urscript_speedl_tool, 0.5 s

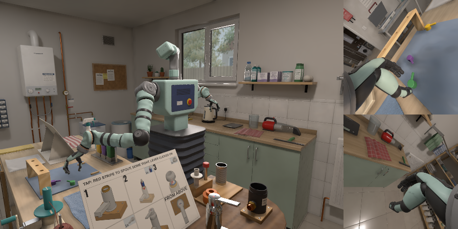R 381 281 1817, 0 100 0, 100 0 -1, 40, tips 12 13 104, 18 66 105, 3 66 105. L -537 488 1043, 0 100 2, 88 0 47, 39, tips 12 -13 104, 18 -65 106, 4 -65 105. Base. Camera 571, 0 17 99, 100 1 0

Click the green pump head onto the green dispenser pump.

speedl(in_tool([0.001, 0.000, 0.000, 0.00, 0.00, 0.00]), a=5) # right
rq_move(127) # right
set_thumb([0.000, 0.000, 0.000]) # right
set_index([0.000, 0.000, 0.000]) # right
set_middle([0.000, 0.000, 0.000]) # right
speedl(in_tool([-0.018, -0.020, 0.036, -0.01, 0.00, -0.37]), a=5) # left
rq_move(131) # left
set_thumb([0.000, 0.000, 0.000]) # left
set_index([0.000, 0.000, 0.000]) # left
set_middle([0.000, 0.000, 0.000]) # left
set_base([0.000, 0.000, 0.000])
